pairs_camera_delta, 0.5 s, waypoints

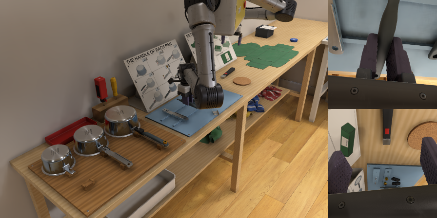R 429 -426 2018, -2 92 40, 91 18 -38, 94. L 123 -40 1637, 5 86 51, 70 -39 59, 16. Base. Camera 865, -4 -86 -51

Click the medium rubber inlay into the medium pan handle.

R: position x=+0 y=+1 z=+0 | L: position x=-122 y=+67 z=-141 rotation rx=-0.1 ry=-1.2 rz=-0.8 grip=-3
